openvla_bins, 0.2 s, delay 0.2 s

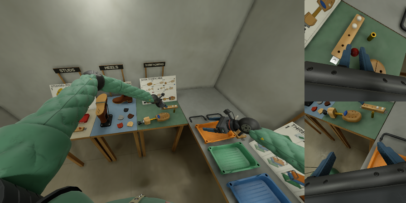R 387 155 702, -56 13 82, 68 -49 54, 104. L 142 47 1066, 62 33 71, 45 59 -67, 21. Base. Camera 825, 0 -75 -66

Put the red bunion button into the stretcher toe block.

127 128 128 128 128 128 241 106 137 106 128 147 142 0 128 128 128
